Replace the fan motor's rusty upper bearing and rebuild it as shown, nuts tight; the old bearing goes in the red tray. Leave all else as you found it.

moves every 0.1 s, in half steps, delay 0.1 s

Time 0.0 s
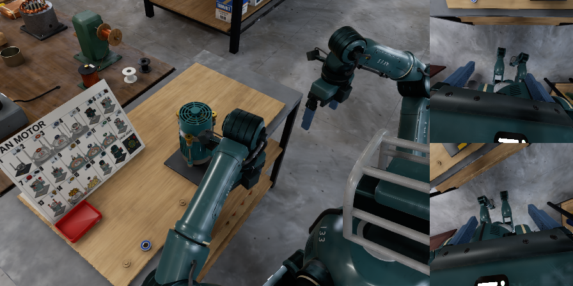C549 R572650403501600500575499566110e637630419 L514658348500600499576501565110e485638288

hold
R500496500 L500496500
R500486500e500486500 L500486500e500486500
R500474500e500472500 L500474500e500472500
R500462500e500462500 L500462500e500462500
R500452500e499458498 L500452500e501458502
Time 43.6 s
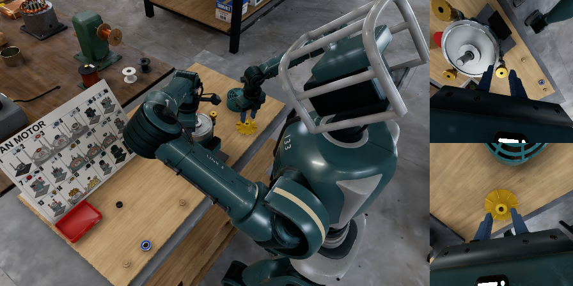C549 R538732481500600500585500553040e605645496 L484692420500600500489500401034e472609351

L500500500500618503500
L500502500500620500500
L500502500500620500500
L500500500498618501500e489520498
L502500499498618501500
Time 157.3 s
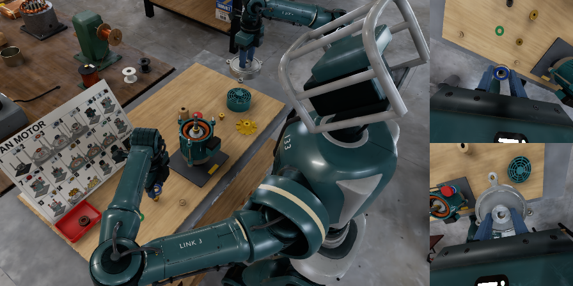C549 R530667486500600500558500581040e602633495 L463697376500600500539500592033e461640299

L530422567502510499500e493452569
L530420567502510499500
L531424571500510500500
L535432576500508500500
L537442582500508500500
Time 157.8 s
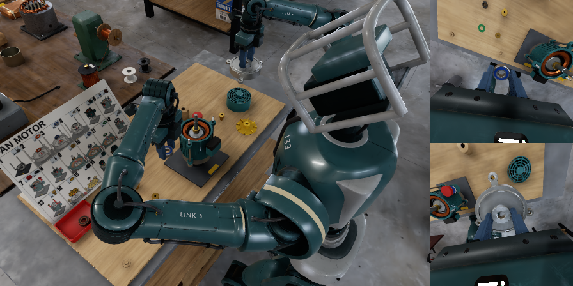C549 R530667486500600500558500581040e602633495 L471676395500600500548500588033e459628319

L538454588500510500500
L540468594500510500500
L541482596501510502500e527480596
L543494597503510500500e534486599
L541502596503508500500e537494594
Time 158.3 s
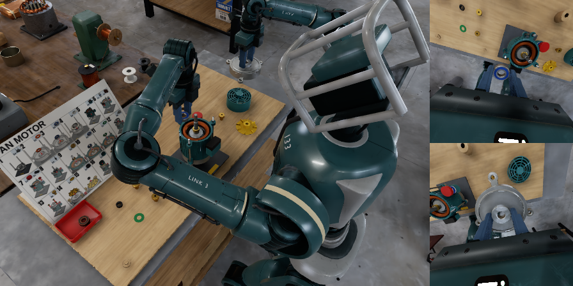C549 R530667486500600500558500581040e602633495 L482666420500600499555501583033e464621345

L536506585502508499500
L528506566501506502500
L514504537501504502500
L504502512
hold
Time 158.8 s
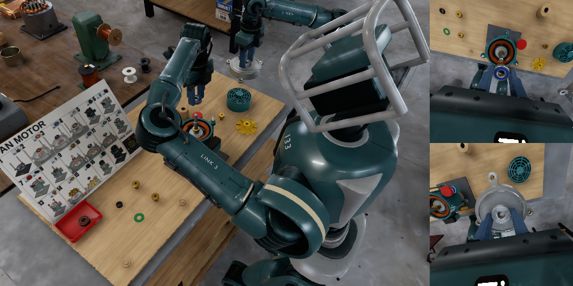C549 R530667486500600500558500581040e602633495 L489667437500600499560501580033e473621364

hold
hold
hold
L499500498
hold
L499500498
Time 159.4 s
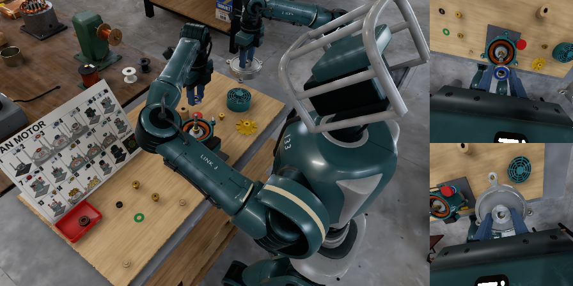C549 R530667486500600500558500581040e602633495 L489668437500600500560500580033e472621364

hold
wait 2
L498524501
L498550501
L497562500
L499560498
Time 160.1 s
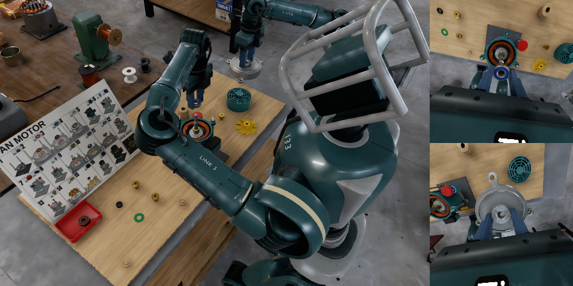C549 R530667486500600500558500581040e602633495 L489673437500600500560500580033e471623364

L500560500
L500558500
L498544501
L500528500
L500516500
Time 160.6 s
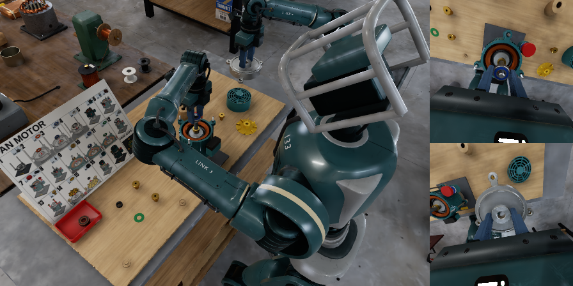C549 R530667486500600500558500581040e602633495 L488689437500600500560500580033e469631364

L502512499
L500506500
L500502500
hold
hold
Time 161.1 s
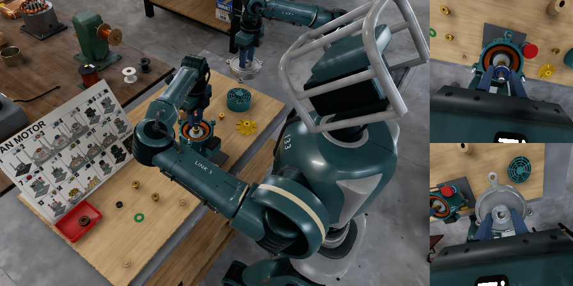C549 R530667486500600500558500581040e602633495 L489691437500600500560500580033e469632364

L500516500
L500532500
L499532498
L499522498
L500516500
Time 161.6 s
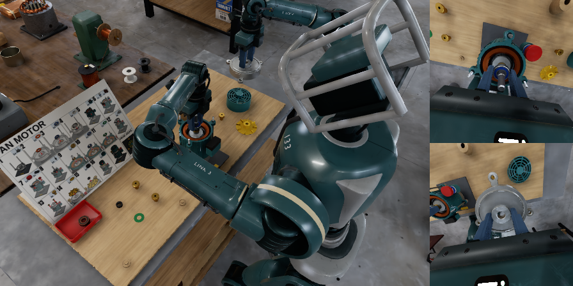C549 R530667486500600500558500581040e602633495 L489697437500600500560500580033e468635364

L500512500
L500506500
hold
hold
L500502500
L500504500
hold
hold
L500500500
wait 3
L500500500500500500515
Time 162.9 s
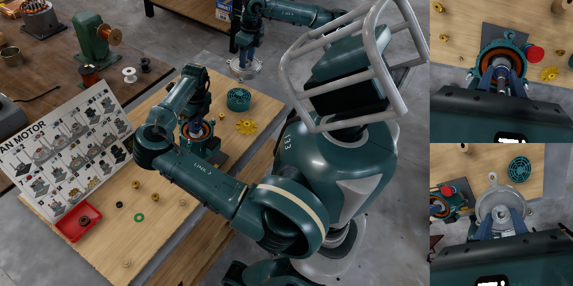C549 R530667486500600500558500581040e602633495 L489698437500600500560500580033e468636365

hold
hold
hold
L500492500
L500474500
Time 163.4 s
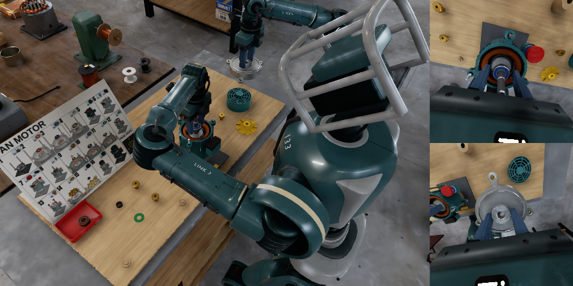C549 R530667486500600500558500581040e602633495 L489698437500600500560500580048e468636365

L502456499
L502446499
L500444497
L500444500
L498444497500498500500
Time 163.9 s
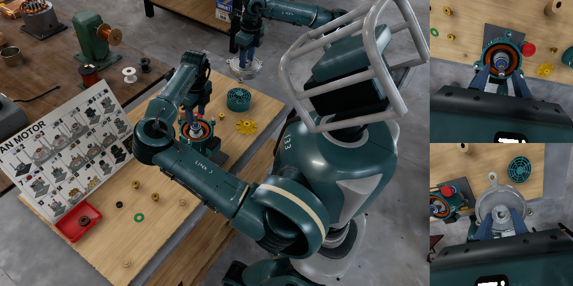C549 R530667486500600500558500581040e602633495 L488684437500600500560500580048e469630364

L492440489500496500500
L478448469500494500500
L454470439500492500500
L440496415500488500500
L432510408500488500500e463504404
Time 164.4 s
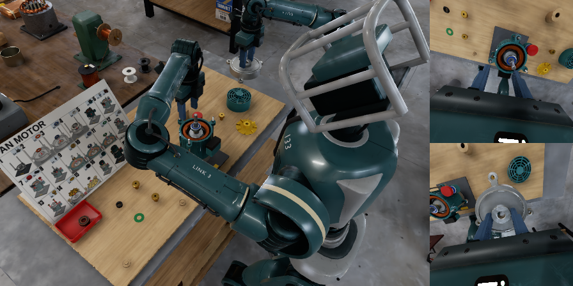C549 R531667486500600500558500581040e602633495 L481674428500600500555500583048e467625357

L434520412499488498500
L437532415499488498500
L439548418500488500500
L443560423500488500500
L447570430498488501500
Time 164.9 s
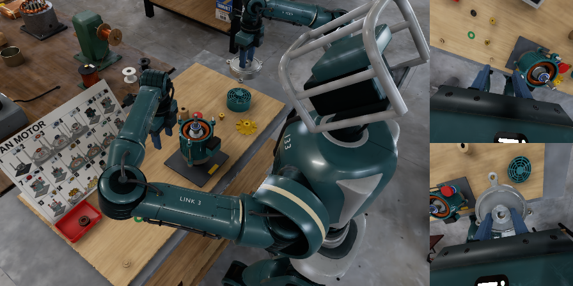C549 R530667486500600500558500581040e602633495 L464683405500600501545499589048e459630331

L452578436498488501500
L454582439500488500500e499532444
L454584439500488500500
L454586439500488500500
L455586441500490500500
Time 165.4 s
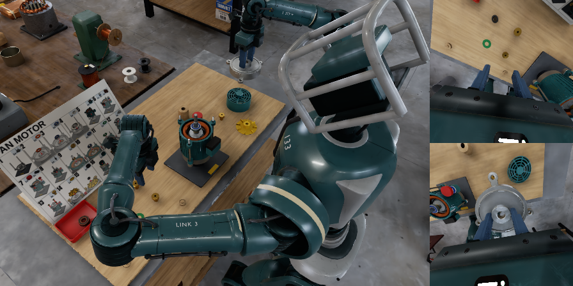C549 R530667486500600500558500581040e602633495 L452705387500600500535500594048e458640314

L459588446500488500500
L467596457498488501500
L479598471498490501500
L490588485500494500500
L495564496
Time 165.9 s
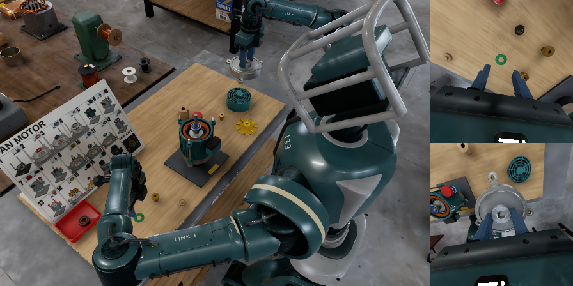C549 R530667486500600500558500581040e602633495 L443732376501600500526500597048e459652306

L500532500
hold
hold
hold
hold
L500518500500500500497e499502506
